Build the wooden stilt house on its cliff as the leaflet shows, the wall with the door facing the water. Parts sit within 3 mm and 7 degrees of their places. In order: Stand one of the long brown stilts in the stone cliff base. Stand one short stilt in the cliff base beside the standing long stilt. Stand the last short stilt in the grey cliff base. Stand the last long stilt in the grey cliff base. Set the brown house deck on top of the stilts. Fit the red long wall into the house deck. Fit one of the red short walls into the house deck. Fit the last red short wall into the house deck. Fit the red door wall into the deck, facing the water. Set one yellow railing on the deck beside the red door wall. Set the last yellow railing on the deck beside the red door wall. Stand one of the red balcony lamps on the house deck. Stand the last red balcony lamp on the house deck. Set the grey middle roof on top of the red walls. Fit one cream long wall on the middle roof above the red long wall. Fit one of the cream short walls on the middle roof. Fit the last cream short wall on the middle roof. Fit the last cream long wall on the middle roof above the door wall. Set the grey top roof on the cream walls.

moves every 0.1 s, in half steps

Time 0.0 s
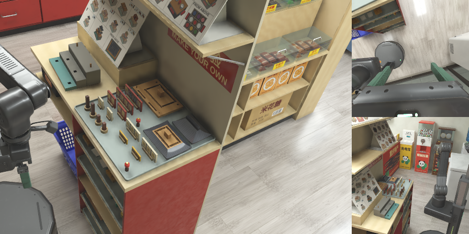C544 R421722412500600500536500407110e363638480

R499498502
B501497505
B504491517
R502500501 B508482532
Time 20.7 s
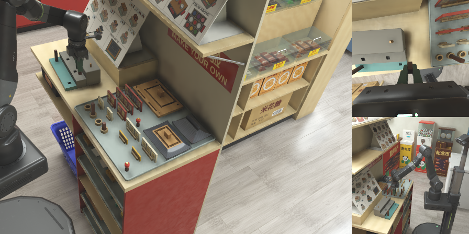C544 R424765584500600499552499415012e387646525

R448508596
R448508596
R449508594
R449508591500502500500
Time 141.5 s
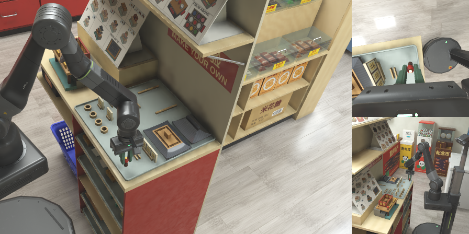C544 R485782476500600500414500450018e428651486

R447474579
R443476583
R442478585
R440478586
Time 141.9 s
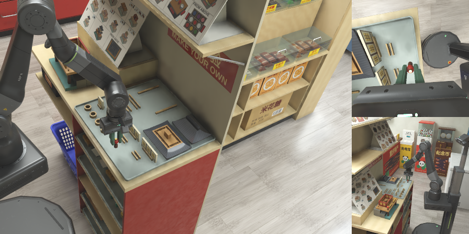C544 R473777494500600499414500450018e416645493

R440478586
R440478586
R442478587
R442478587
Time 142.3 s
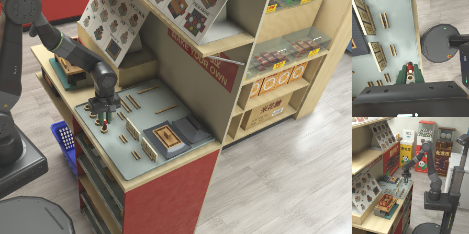C544 R461772513500600499414500450018e404642499

R442478587
R440478586
R443478586
R443478586
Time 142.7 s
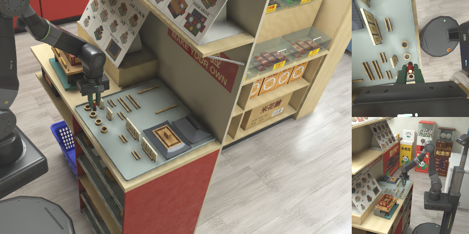C544 R448767532501600499414500450018e394640502

R443478586
R442478587
R442478587
R443478586
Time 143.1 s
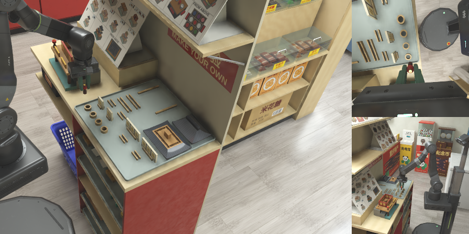C544 R435763552501600499414500450018e387640505

R443480586
R443478589
R443478589
R445480584
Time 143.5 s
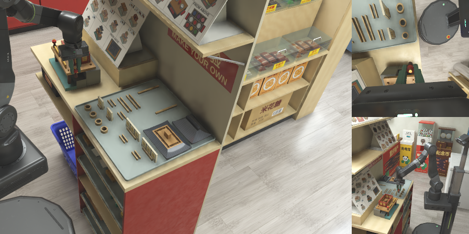C544 R422758571501600499414500450018e383641511

R446486580
R451492571
R470512543
R488526516
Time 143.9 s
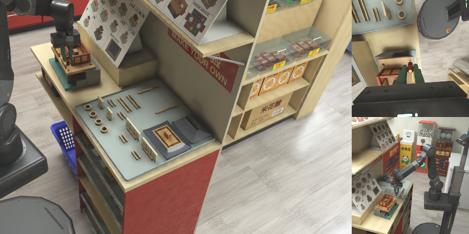C544 R412757586500600499414500450018e381643519

R499520502
R501506498
hold
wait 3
R501498496
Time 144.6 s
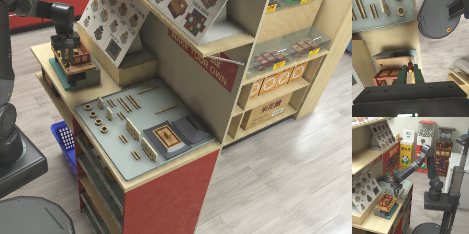C544 R412760586500600500414500450018e381644521

R502498494
hold
hold
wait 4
R498508499
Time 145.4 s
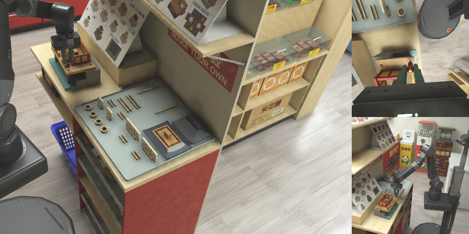C544 R413760586500600500414500450018e381644521

R498514499
R498514499500502500500
R500512497
R500514497
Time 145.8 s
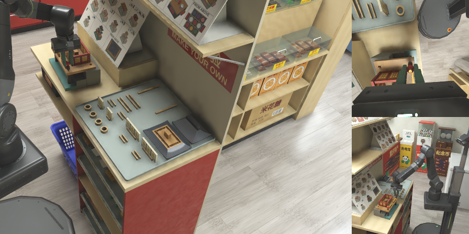C544 R412763586500600500413500450018e382645523

R500516497
R501510498
hold
hold
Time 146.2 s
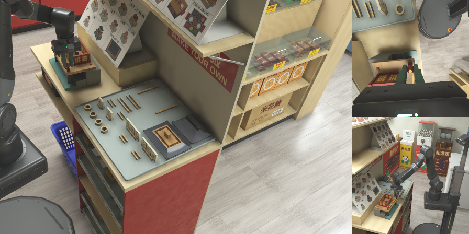C544 R413765586500600500413500450018e382645524

hold
R498500499500500500510
hold
hold
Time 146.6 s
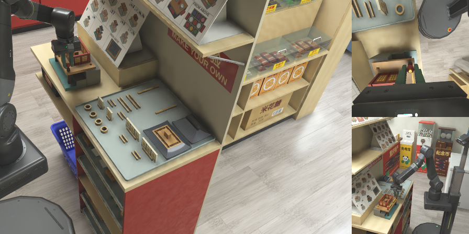C544 R412766586500600499413500450028e382645524

hold
R500496497
R500482497
R504466495500500500514
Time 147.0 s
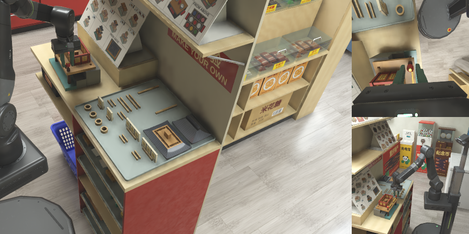C544 R412763586500600499413500450038e382645523

R523458483
R546460469500498500500
R569480454
R583502445500498500500
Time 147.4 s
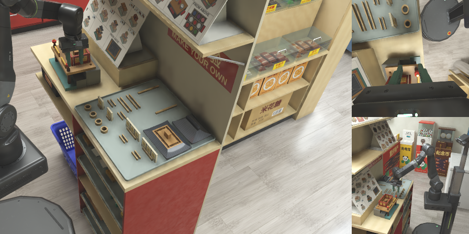C544 R424757579500600500414500449042e384643517

R588512442500498500500
R588510442500498500500
R588510442500498500500
R588510442
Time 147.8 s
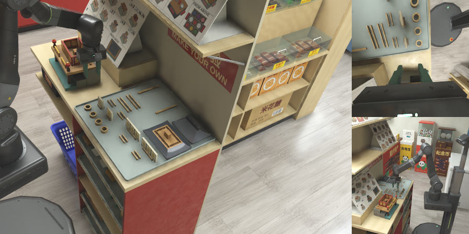C544 R444760566499600500415499448042e393643515

R588510442500498497500
R587510440
R585510442500498500500
R587510443500498500500
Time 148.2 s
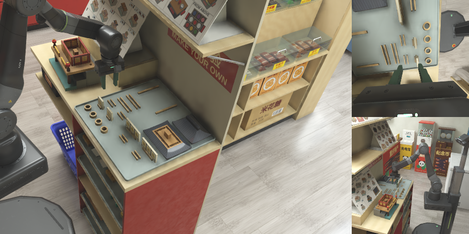C544 R464762553499600500415499447042e402645513

R587510443498498499500
R587510443500498497500
R587510443500498497500
R587510440
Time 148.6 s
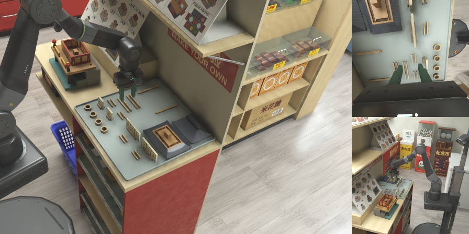C544 R483765541500600500416500445042e414649512

R585510442500498500500
R587510443
R587510443498498499500
R585510442
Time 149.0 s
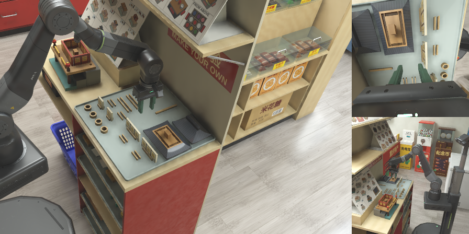C544 R503768528499600500417499444042e428656509

R584510443501498498500
R584510443501498498500
R579514447498498499500
R568522456498498499500
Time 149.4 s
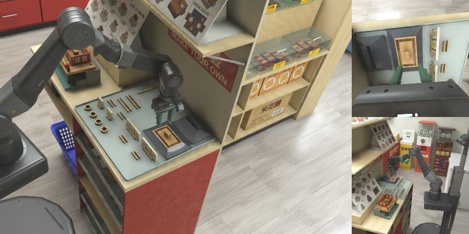C544 R522771516499600500418500443042e441664505

R541530475
R514532491
R500518497
hold
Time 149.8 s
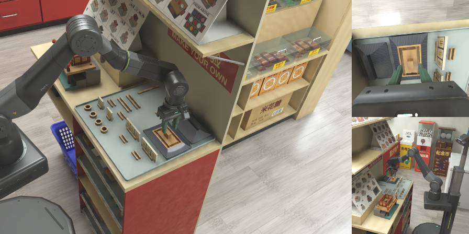C544 R526777514500600500418500443042e447669504

hold
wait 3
R496498502
R495496503
R495496503
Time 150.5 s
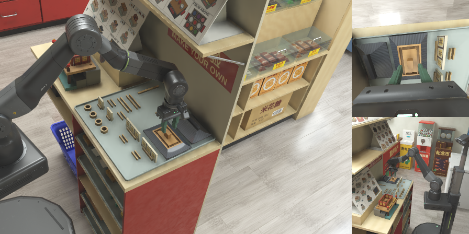C544 R525776514500600500418500443042e447669505

hold
hold
R497508500
R496520502
R496532502500498500500
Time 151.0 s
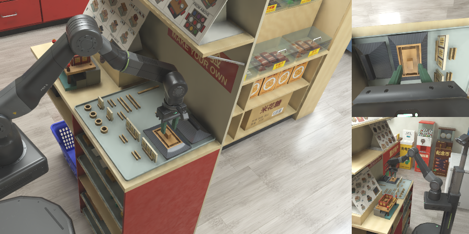C544 R525779514500600500418500443042e447670505

R497536500
R497532500
R497522500
R497510500
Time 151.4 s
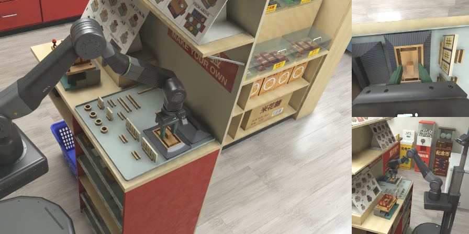C544 R525786514500600500419500442042e450673506

hold
hold
R497498500501500498460
R497498500501500498460
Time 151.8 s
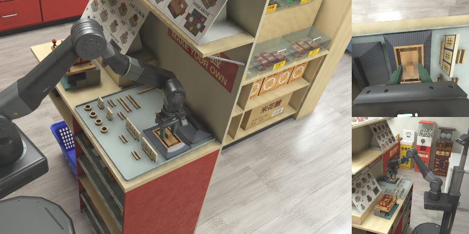C544 R525786514500600500419500442042e450673506

R498496499498500499460
R498496499498500499469
R497498500500500500500
hold
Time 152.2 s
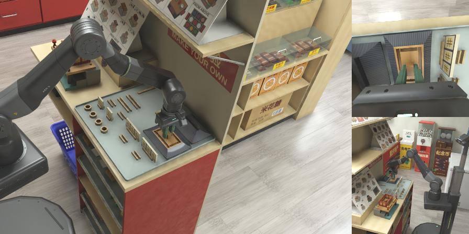C544 R525786514500600500419500442018e450673506

hold
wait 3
R497480500
R495460503
R485436511
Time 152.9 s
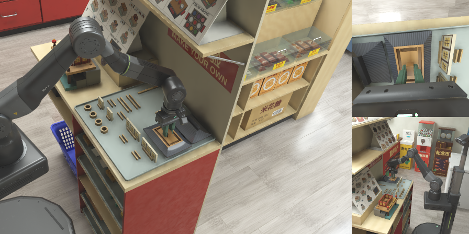C544 R525782514500600500419500442018e448671506

R470422519500502500500
R450428536
R431446551500502500500
R420464558500502500500
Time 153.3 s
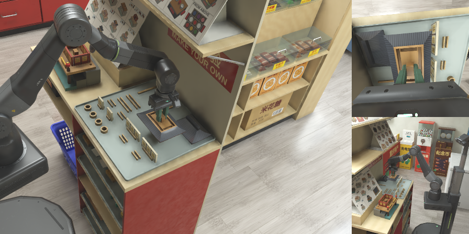C544 R515768522501600500418500443018e437661507

R416472559
R415476561502502501500
R415478564
R416478562500502500500
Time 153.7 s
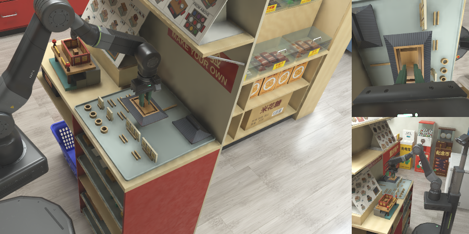C544 R496763536500600500417501444018e423653510

R416476562
R416476562
R418478563
R419478565502502501500
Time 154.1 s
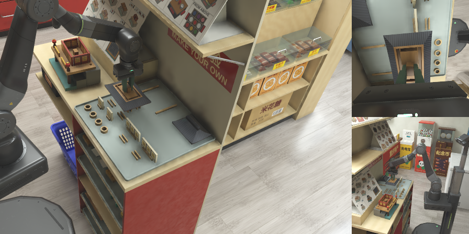C544 R478758550501600500417501445018e410648513

R421476566
R422476567500502500500
R424478569
R425478570502502501500
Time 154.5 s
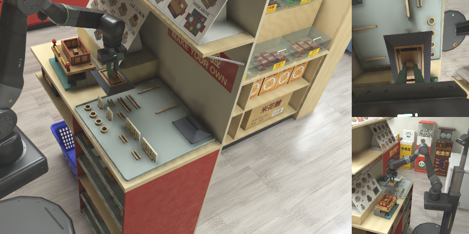C544 R461754565501600500416501446018e400645515

R427476571
R427476571502502501500
R428478573
R430478574
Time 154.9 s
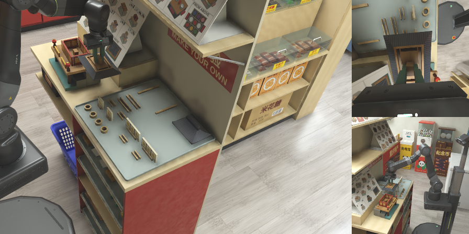C544 R445749582500600500415500447018e393645519

R431478575500502500500
R431476575
R430476574
R431476573502502501500
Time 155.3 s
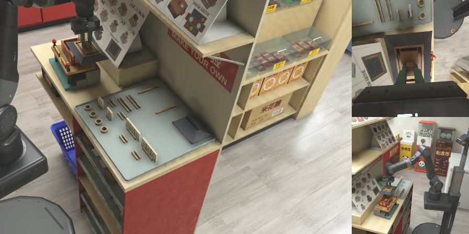C544 R430744599500600500414500448018e388647526

R434482572
R438496568
R447514557500502500500
R469526532
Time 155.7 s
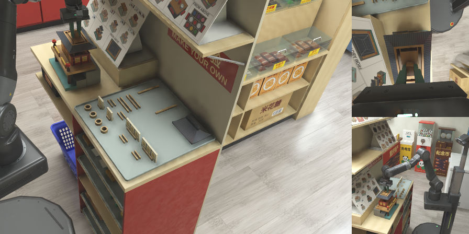C544 R416744615500600500414500450018e383651535

R489530509
R498518496
R500504497
R500498497
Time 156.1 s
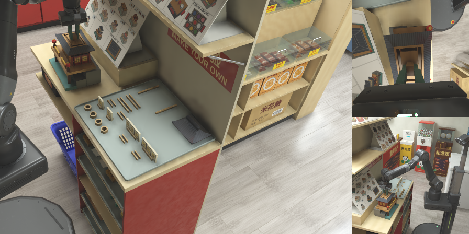C544 R415749616500600500414500450018e383653537

hold
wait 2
R502496494
R504496493
hold
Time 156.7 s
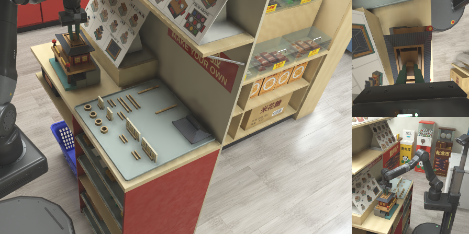C544 R415749616500600500414500450018e383652537

hold
R500506497
R500512497
R500512497
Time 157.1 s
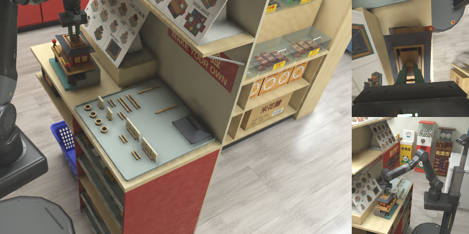C544 R415750616500600500414500450018e383653537

R500508497503500500500
R500504497
R500502497
R500504497
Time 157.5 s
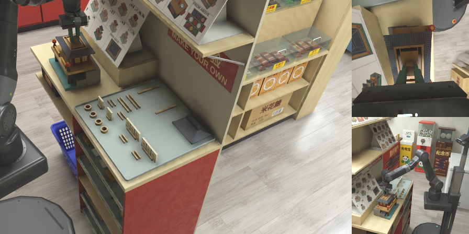C544 R415752616500600501414501450018e383653538

R500504497
R500504497
R500502497
R500500497
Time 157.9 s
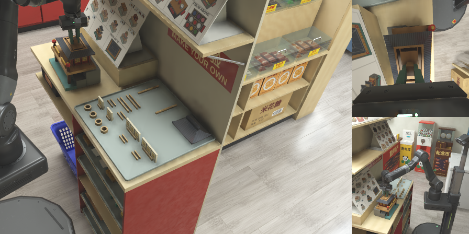C544 R415753616500600501414500450018e383653538

R500500497
hold
hold
R500500497502500501510
R500500497502500501509
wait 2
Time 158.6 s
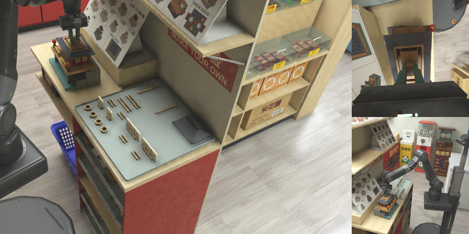C544 R415754616500600500414500450026e384654539

hold
hold
R500488497
R500472497
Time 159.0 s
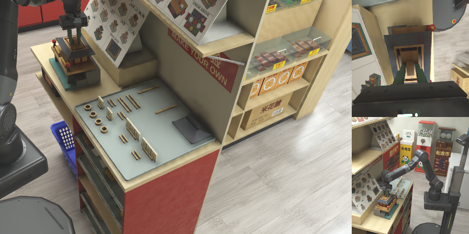C544 R415752616500600501414500450027e384653538

R506454487500498500506
R521440470
R539456449500498500500
R555492428
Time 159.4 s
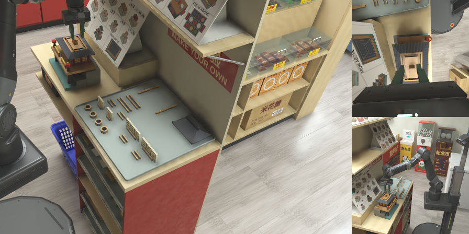C544 R421743608500600501414500448033e384649531

R561518418500498500500
R564524415
R565524414498498499500
R565526414498498499500
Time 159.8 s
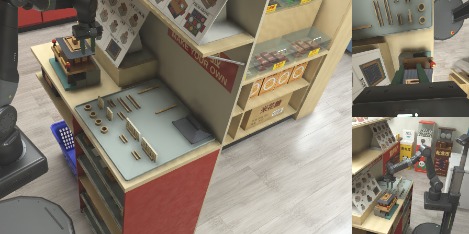C544 R436749589500600500415500447033e389646523

R564526415
R564524415500498500500
R564524415
R563524417498498499500
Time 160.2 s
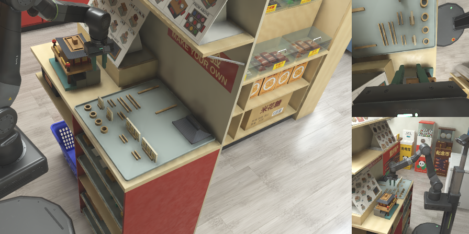C544 R450755571499600501416500446033e395644517

R563526417498498499500
R564526415
R564524415500498500500
R563524417498496499500
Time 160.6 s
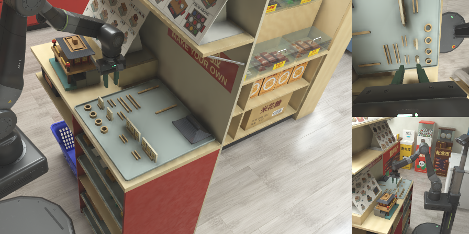C544 R464761552499600501417500445033e402645512

R564526418
R563526417
R563524417500498500500
R563524417
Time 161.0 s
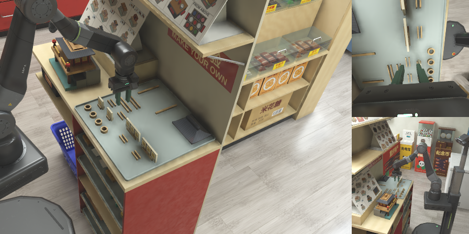C544 R479767534499600501418500443033e412647509

R563528419498498499500
R557532425
R540534445500498497500
R518536473
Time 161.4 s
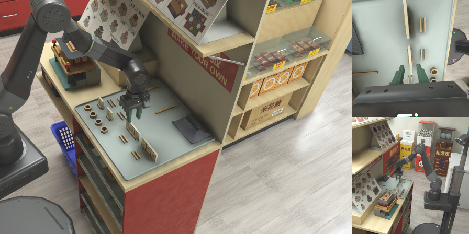C544 R490774520500600501418500442033e423652505

R502528491
R498514499
hold
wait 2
R497498500
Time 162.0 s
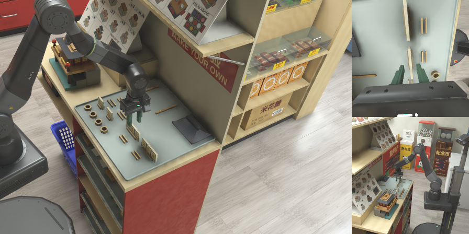C544 R490777520500600500418500442033e425653506

R496498502
R495498503
hold
hold
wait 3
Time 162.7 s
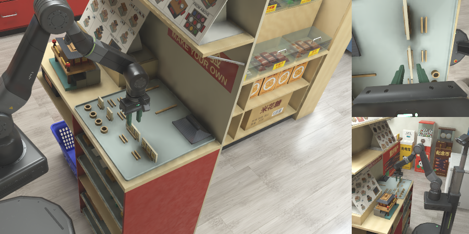C544 R490777520500600500418500442033e425653506

R496514499
R496532499
R497538500
R497534500
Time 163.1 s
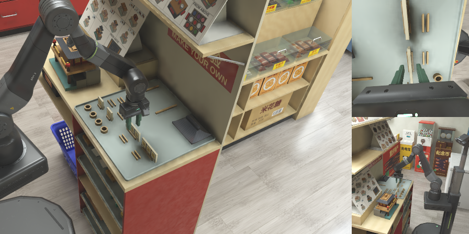C544 R490784520500600500418500442033e428655508

R497520500
hold
R497498500500500500500
R498498499500500500468
hold
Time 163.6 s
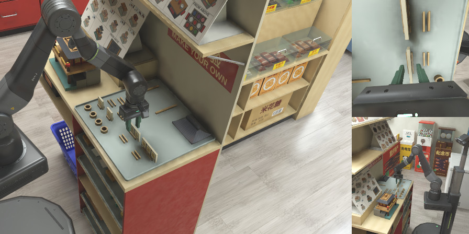C544 R489786520500600500418500442033e430657508

hold
R497498500
hold
hold
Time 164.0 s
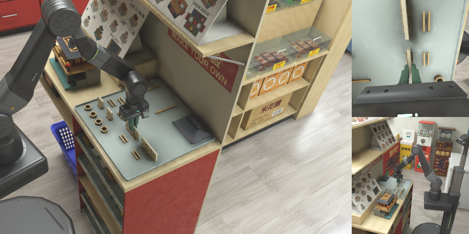C544 R489786520500600500418500442007e430657508

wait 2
R498482499
R497460500
R492436509500502500500
R483422522
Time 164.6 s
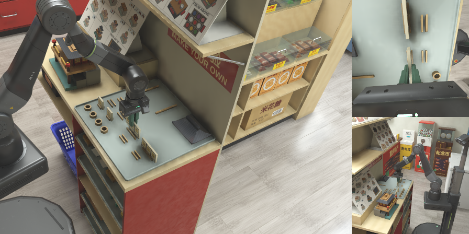C544 R489778521500600500418500443007e425653507

R469424542
R456436560500502500500
R447450573
R441462579502502501500
